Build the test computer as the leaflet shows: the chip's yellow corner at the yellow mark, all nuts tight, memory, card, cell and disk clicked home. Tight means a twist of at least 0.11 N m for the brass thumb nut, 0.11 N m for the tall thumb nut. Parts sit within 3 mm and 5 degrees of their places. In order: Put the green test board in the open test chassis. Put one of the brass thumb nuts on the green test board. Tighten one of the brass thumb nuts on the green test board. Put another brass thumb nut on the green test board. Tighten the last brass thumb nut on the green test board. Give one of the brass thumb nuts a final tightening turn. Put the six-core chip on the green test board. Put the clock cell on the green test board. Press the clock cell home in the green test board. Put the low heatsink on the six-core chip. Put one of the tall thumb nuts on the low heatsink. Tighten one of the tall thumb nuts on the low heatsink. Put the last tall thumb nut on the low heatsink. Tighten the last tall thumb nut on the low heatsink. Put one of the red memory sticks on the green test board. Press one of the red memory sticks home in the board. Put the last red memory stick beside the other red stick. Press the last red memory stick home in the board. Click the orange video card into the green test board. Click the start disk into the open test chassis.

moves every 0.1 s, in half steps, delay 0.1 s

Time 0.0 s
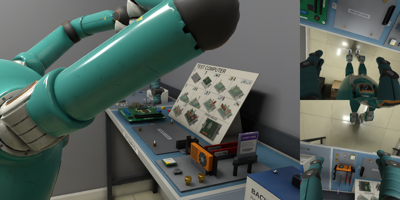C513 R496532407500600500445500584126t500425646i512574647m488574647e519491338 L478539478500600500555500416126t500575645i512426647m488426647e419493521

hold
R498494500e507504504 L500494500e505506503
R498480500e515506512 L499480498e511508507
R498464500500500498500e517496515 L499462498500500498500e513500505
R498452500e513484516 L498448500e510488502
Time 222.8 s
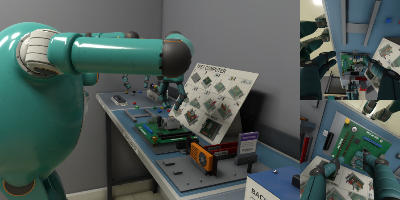C513 R524558477499600501422499562025t500478645i512520647m488521646e516510405 L486552547513593465594500535068t500543645i512458647m488458647e416503607

R565500422498476500500
R563500423500474500500
R563500423500474500500
R565500422498476500500
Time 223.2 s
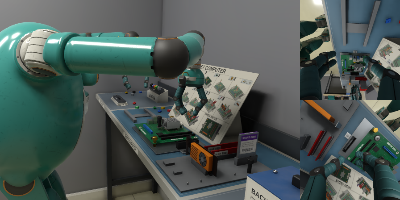C513 R538558460499600501411499546025t500478645i512520647m488521646e512509392 L486552547513593465594500535068t500543645i512458647m488458647e416503607

R565500422498476500500
R563500423500474500500
R563500423500474500500
R563500421498474500500
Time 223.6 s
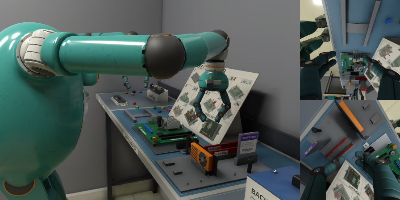C513 R552558443499600501404499528025t500478645i512520647m488521646e509508384 L486552547513593465593500535068t500543645i512458647m488458647e416503607

R563500423499476498500
R565500423500476498500
R563504423500474500500
R554520433498478500500
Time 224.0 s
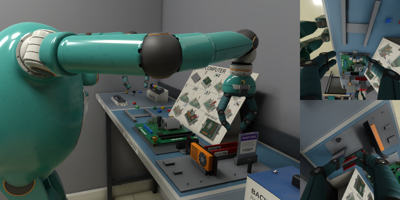C513 R567558426499600501401499510025t500478645i512520647m488521646e507507381 L486552547513593465593500535068t500543645i512458647m488458647e416503607

R542538449498482500500
R524550471
R508552492
R500542500
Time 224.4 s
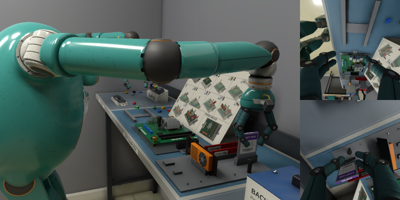C513 R574567416499600500400499500025t500478645i512520647m488521646e508510382 L486552547513593465593500535068t500543645i512458647m488458647e416503607

R500528502
R500516500
R500506500
hold
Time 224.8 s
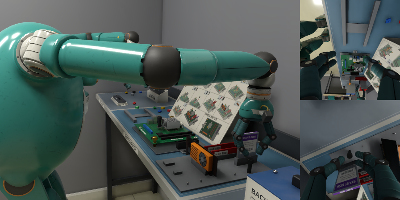C513 R575573416499600500400499500025t500478645i512520647m488521646e508513382 L486552547513593465594500535068t500543645i512458647m488458647e416503607

hold
hold
R503518503502498499500
R506536508504496499500
R505538505502498499500
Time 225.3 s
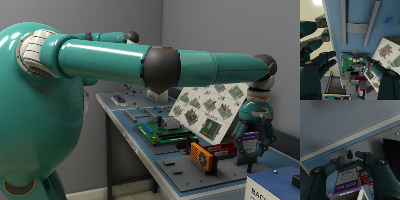C513 R575575417500600501400500499025t500478645i512520647m488521646e508514382 L486552547513593465594500535068t500543645i512458647m488458647e416502607

R501524502
R500514500
hold
hold
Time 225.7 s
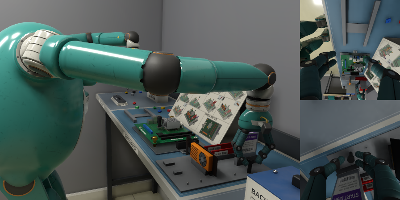C513 R575580417501600502400501498025t500478645i512520647m488521646e508517383 L486552547513593465594500535068t500543645i512458647m488458647e416503607

hold
Rt500505500i500495500m500495500
hold
Rt500505500i500495500m500495500
Rt500505500i500495500m500495500
Rt500505500i500495500m500495500
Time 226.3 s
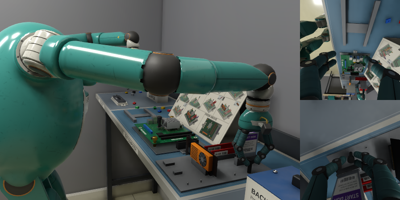C513 R575580417501600502400501498016t500483645i512516647m488516647e508517383 L486552547513593465594500535068t500543645i512458647m488458647e416503607

Rt500505500i500495500m500495500
Rt500501500i500499500m500499500
Rt500505497i500496498m500496498
Rt500510495i500492496m500493496
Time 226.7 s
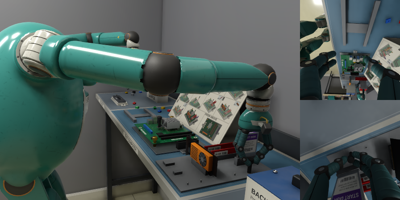C513 R575580417501600502400501498010t500486646i512513647m488513647e508517383 L486552547513593465594500535068t500543645i512458647m488458647e416503607

Rt500513494i500490496m500490496
hold
hold
R500484500
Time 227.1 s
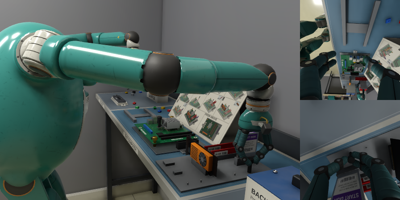C513 R575580417501600502400501498008t500487645i512512646m488512646e508517383 L486552547513593465594500535068t500543645i512458647m488458647e416503607

R500468500
R500456500
R500450500
R500442502
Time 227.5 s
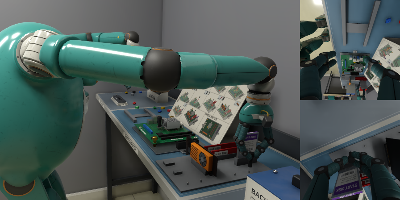C513 R575574417501600502400501498008t500488645i512512646m488512646e508514383 L486552547513593465594500535068t500543645i512458647m488458647e416503607

R495438505500496500500
R480442515500480502500
R462450530500462502500
R443470547500444502500
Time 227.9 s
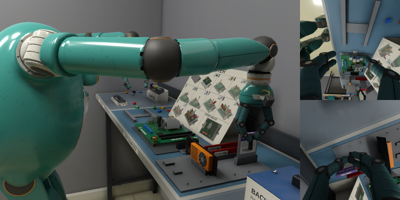C513 R573561419500600502400501491008t500487645i512512646m488512646e508508382 L486552547513593465594500535068t500543645i512458647m488458647e416503607

R430488557500430500500
R429498562501424502500
R432500565501424502500
R443500572500424500500
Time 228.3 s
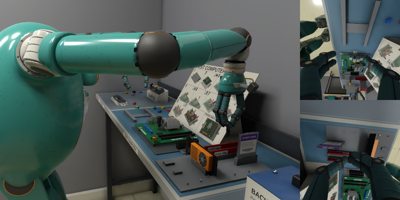C513 R559557431500600502417501444008t500488645i512512646m488512646e506506378 L486552547513593465594500535068t500543645i512458647m488458647e416503607

R454500577500424500500
R464498584502424500500 L500500500
R474498588502424500500
R478498589500424500500
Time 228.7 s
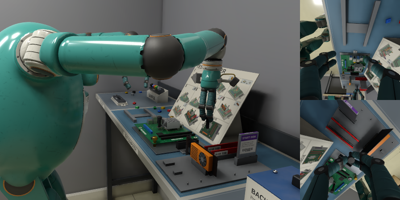C513 R548557447500600502462501408008t500488645i512512646m488512646e509508384 L486552547513593465593500535068t500543645i512458647m488458647e416503607

R478500589500424500500
R478498587500424498500
R478498587500424498500
R478498587500424498500
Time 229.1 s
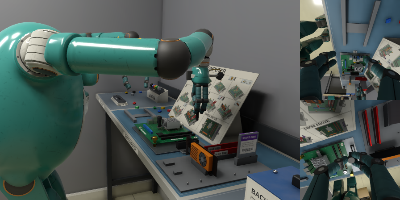C513 R543556467500600502520502402007t500488645i512512646m488512646e514510398 L486552547513593465593500535068t500543645i512458647m488458647e417503607

R478498589500424498500
R478498589500422498500
R478500587500424498500
R480512580500430498500
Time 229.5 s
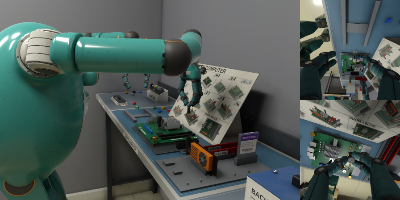C513 R538556487500600502571501430007t500488645i512512646m488512646e517510415 L486552547513593465594500535068t500543645i512458647m488458647e417503607

R484524570500438498500
R489540543500462500500
R496548516500486500500
R500542500
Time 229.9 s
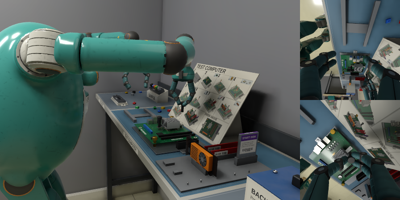C513 R534561502500600502594501466007t500488645i512512646m488512646e516512428 L486552547513593465594500535068t500543645i512458647m488458647e417503607

R500528498
R500514500500500498500
R500506500
R500502500
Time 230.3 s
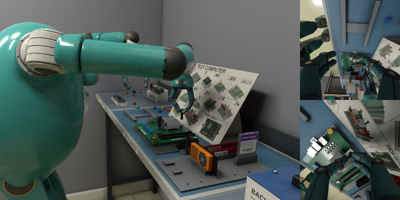C513 R534568502501600502595500468007t500488645i512512646m488512646e516515428 L486552547513593465594500535068t500543645i512458647m488458647e416503607

hold
hold
R500506500500502502500
R500512498497502503500
R500514498
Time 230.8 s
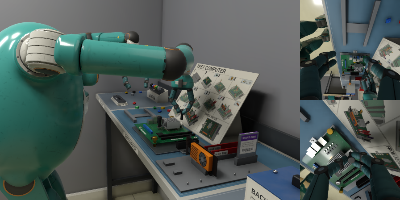C513 R534569502500600502595500467007t500488645i512512646m488512646e516516428 L486552547513593465593500535068t500543645i512458647m488458647e416503607

R500512498
R500512500
R500510500
R500508502
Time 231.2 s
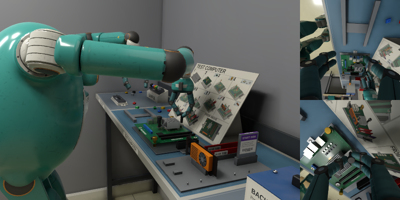C513 R534572501499600501594501467007t500488645i512512646m488512646e516517429 L486552547513593465594500535068t500543645i512458647m488458647e416503607

R500508502
hold
hold
R500504502500500502500
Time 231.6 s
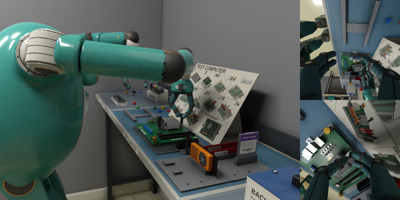C513 R534573502499600501594501467007t500487645i512512646m488512646e516518429 L486552547513593465594500535068t500543645i512458647m488458647e416502607

hold
hold
R500504502500544500500
R501504502500588500500
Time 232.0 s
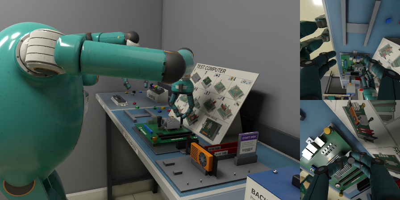C513 R534573502499600501594501467007t500488645i512512646m488512646e516518429 L486552547513593465594500535068t500543645i512458647m488458647e417503607

R501504502500604500500
R501502502500606500500
R501502502500604500500
R501504502500604500500
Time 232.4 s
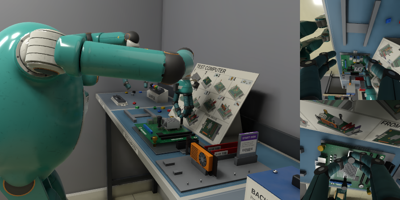C513 R534573502499600501549501413007t500488645i512512646m488512646e516518429 L486552547513593465594500535068t500543645i512458647m488458647e416503607

R500504500500604500500
R500502500500606500500
R500502500500606500500
R500504500500606500500
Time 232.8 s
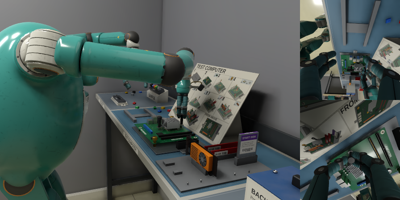C513 R535573502499600501473500404007t500488645i512512646m488512646e515520430 L486552547513593465594500535068t500543645i512458647m488458647e416503607

R500504500500604500500
R498502500500604500500
R498502500500604500500
R498504500500604500500
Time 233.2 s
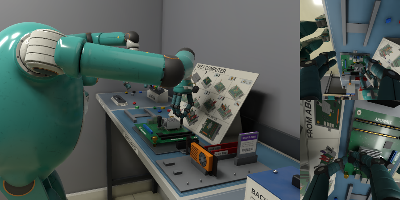C513 R535573502499600501412499452007t500488645i512512646m488512646e515521430 L486552547513593465594500535068t500543645i512458647m488458647e416503607

R496504499500606500500
R496502499500604500500
R496502501500604500500
R496504501500604500500
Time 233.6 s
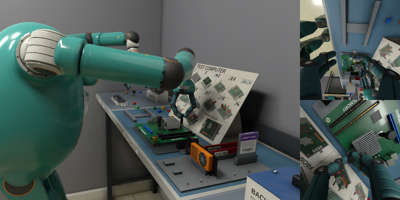C513 R535573501499600501404499528007t500487645i512511646m488512646e515523429 L486552547513593465594500535068t500543645i512458647m488458647e416503607

R496504501500604500500
R496502501500604500500
R496502501500606500500
R495502503500598500500e495520505
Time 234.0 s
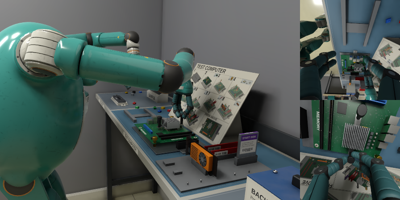C513 R535573501499600501461499592007t500487645i512511646m488511646e514526429 L486552547513593465594500535068t500543645i512458647m488458647e416503607

R495502503500560500500
R497502503500522500500
hold
hold
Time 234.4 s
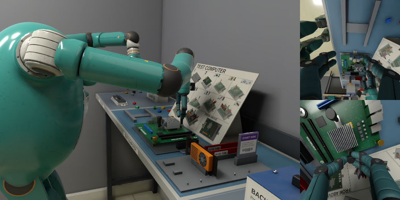C513 R535573501499600500497500600007t500487645i512511646m488511646e514528430 L486552547513593465594500535068t500543645i512458647m488458647e416503607

R497502503500496502500t500506498i500496498m500496498
R497502503500490502500t500499500i500499500m500499500
R498504501500476500500t500499500i500502500m500502500
R500504502502458500500t500498500i500503500m500503500
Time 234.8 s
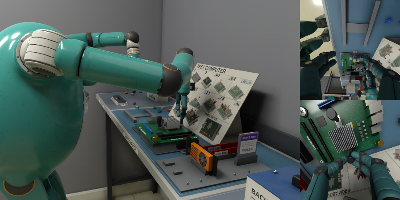C513 R535573501499600500494500600009t500486645i512511646m488512646e514527430 L486552547513593465594500535068t500543645i512458647m488458647e416503607

R500502502502430500500t500497500i500504500m500504500
R501500502500406500500i500504500m500504500
R502498500500396500500t500498499
R502500500500394502500
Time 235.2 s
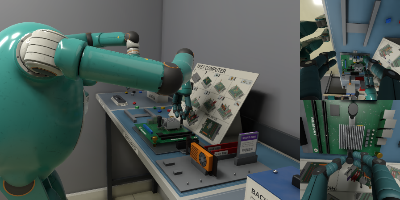C513 R535573501499600501447499585016t500482646i512515646m488515646e514526430 L486552547513593465593500535068t500543645i512458647m488458647e416503607

R502500500500394500500i500502500
R502500500500394500500m500501500
R501500502500394500500t500500501i500502500
R499500504500394500500
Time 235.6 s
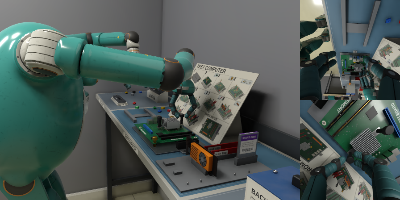C513 R535573501499600501402499520019t500481645i512517646m488517646e515523429 L486552547513593465594500535068t500543645i512458647m488458647e416503607

R500500502500394500500t500499501m500501501
R500500502500394502500
R500500502500396502500m500501500
R498500501500394500500
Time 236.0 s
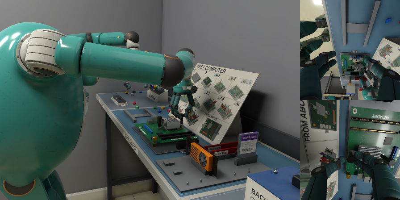C513 R535573502499600500418499443021t500481646i512518646m488518647e515520430 L486552547513593465593500535068t500543645i512458647m488458647e416503607

R498500500502394500500
R498500500502394500500e500500498
R498500500500396500500
R498502500500396500500
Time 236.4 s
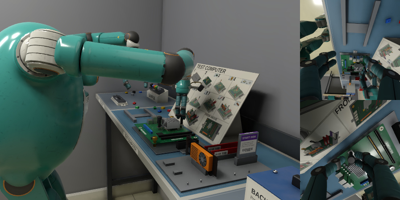C513 R535573502499600501484501401021t500480646i512518646m488519646e515519430 L486552547513593465594500535068t500543645i512458647m488458647e416502607

R498500500500396500500
R498500500500394500500
R500500498500394500500
R500500498500394502500
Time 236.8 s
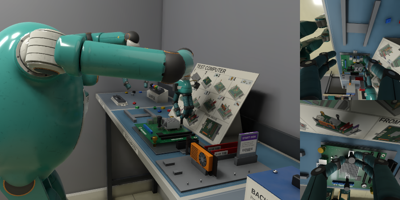C513 R534573502499600501568501426021t500480646i512518646m488519646e516517429 L486552547513593465594500535068t500543645i512458647m488458647e416502607

R498500500500394502500
R498500500500396500500
R500500498500396500500
R501500496500394500500
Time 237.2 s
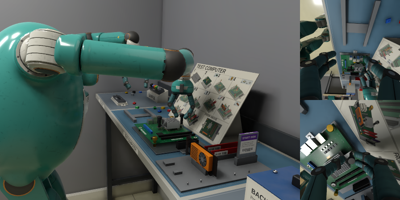C513 R534573502499600500599501488021t500480646i512518646m488519646e516516429 L486552547513593465594500535068t500543645i512458647m488458647e416503607

R501500496502394500500
R500500498500394502500
R502500500500396502500
R502500500500402500500
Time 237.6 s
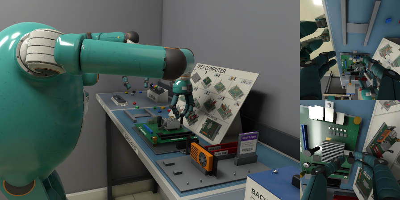C513 R534573501499600500577501563021t500480646i512518646m488519646e516515428 L486552547513593465594500535068t500543645i512458647m488458647e416502607

R502500499500438500500
hold
hold
hold
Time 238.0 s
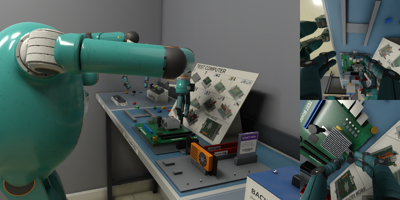C513 R534573501499600500540500592021t500480646i512518646m488519646e516514428 L486552547513593465594500535068t500543645i512458647m488458647e416502607

Rt500505500i500496500m500496500
hold
Rt500506500i500496500m500496500
Rt500506500i500496500m500496500
Rt500500499i500496500m500496500
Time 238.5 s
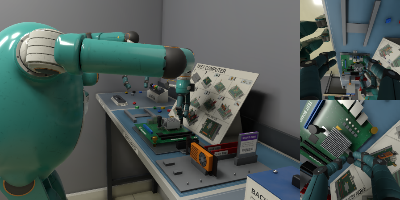C513 R534573501499600500541500591014t500485646i512515646m488515646e516514428 L486552547513593465594500535068t500543645i512458647m488458647e416502607

Ri500496500m500496500
Rt500499499i500495500m500501500
Rt500507498i500498499m500498499
Rt500513496i500496498m500494498
Rm500493498
R500500502500522500500i500495498
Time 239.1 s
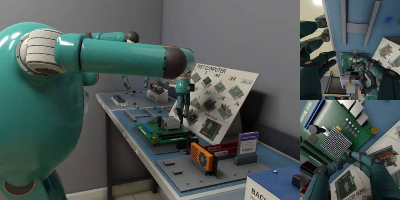C513 R534573501498600500541500591008t500487645i512512646m488513647e516514428 L486552547513593465594500535068t500543645i512458647m488458647e416503607

R500500502500564500500i500494497m500493497
R500500502500592498500t500511496i500493497m500492497e500512500
R499500504500602498500t500512495i500493497m500491496
R499500504500602500500t500513494i500493497m500491496
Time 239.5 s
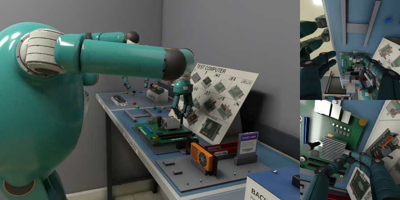C513 R534573501499600500580501560008t500487645i512511646m488512646e516516428 L486552547513593465594500535068t500543645i512458647m488458647e416503607

R500500502500604500500
R500500502500602500500
R500500502500602500500
R500498502500602500500
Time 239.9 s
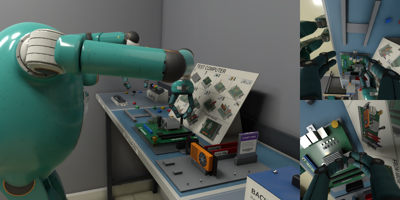C513 R534573502499600501599502486007t500488645i512511646m488513646e516517429 L486552547513593465593500535068t500543645i512458647m488458647e416503607

R501498502500602500500
R501500502500602500500
R500500502500602500500
R500498502498602500500
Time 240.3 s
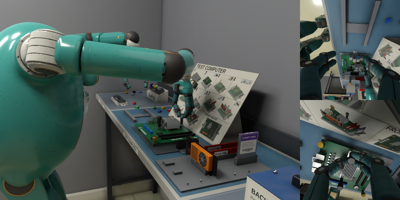C513 R534573502498600501560502420007t500488645i512511646m488513646e516518429 L486552547513593465594500535068t500543645i512458647m488458647e416503607

R500498500498602500500
R500498500500600500500
R500498500500602498500
R500500500500602500500
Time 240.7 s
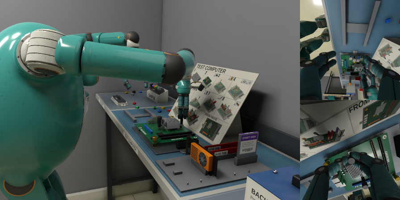C513 R535573502499600501488500401007t500488645i512512646m488513646e516519430 L486552547513593465594500535068t500543645i512458647m488458647e417503607

R498500500500604500500
R498498500500602500500
R498498500500602500500
R498498500500602500500t500511495i500491496m500490496e498514501
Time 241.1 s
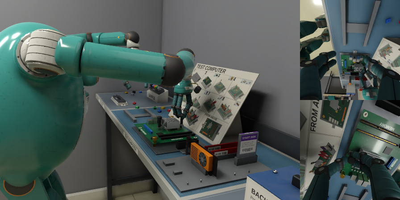C513 R535573502499600501421499438007t500488645i512511646m488512646e515520429 L486552547513593465594500535068t500543645i512458647m488458647e416503607

R496498499500602500500
R496498501500602500500
R498498501500602500500
R496498501500602500500
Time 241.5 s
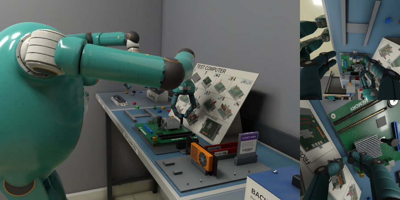C513 R535573501499600501401499512007t500487645i512511646m488512646e515523429 L486552547513593465594500535068t500543645i512458647m488458647e416503607

R496498501500602500500
R496498501500602500500
R496498501500600500500i500493497
R495498503500602500500
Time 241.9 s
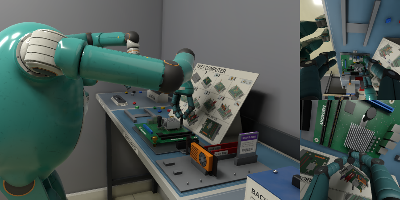C513 R535573501499600501446499584007t500487645i512511645m488512646e514525429 L486552547513593465594500535068t500543645i512458647m488458647e416503607

R495498503500602500500
R497498503500578500500
R497498503500538500500
hold
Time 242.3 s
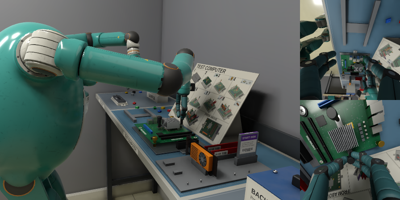C513 R535573501499600500497500600007t500487645i512511645m488512646e514527430 L486552547513593465594500535068t500543645i512458647m488458647e416503607

hold
R500498502500494500500t500509497i500495498m500493498
R500498502500488500500t500503499i500498499m500498499
R499498504502474500500t500499500i500501500m500501500
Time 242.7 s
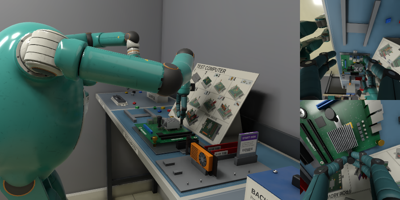C513 R535573501499600500496500600008t500487645i512511646m488512646e514527430 L486552547513593465594500535068t500543645i512458647m488458647e416503607

R500500502502456500500t500498500i500502500m500502500
R500500502500428500500t500498499i500504500m500504500
R502500500500406500500t500498499i500504500m500504500
R504500501500396500500t500498499
